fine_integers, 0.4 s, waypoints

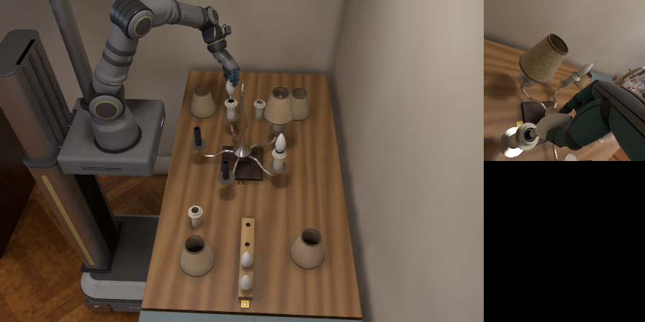R 409 207 260, 1 0 -100, 65 -76 0, 13, tips 13 21 104, 13 55 105, 6 38 53. Base. Camera 481 -927 1165, -2 65 -76, 100 4 1
40892,20676,26048,-29490,-10798,-95,1336,1289,2054,10442,1292,5519,10532,582,3781,5262,0,0,0

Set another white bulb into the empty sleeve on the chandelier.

40942,20584,24813,-29492,-10797,-87,0,1393,3162,10135,1417,4429,10232,581,3732,5326,-4,-3,-2
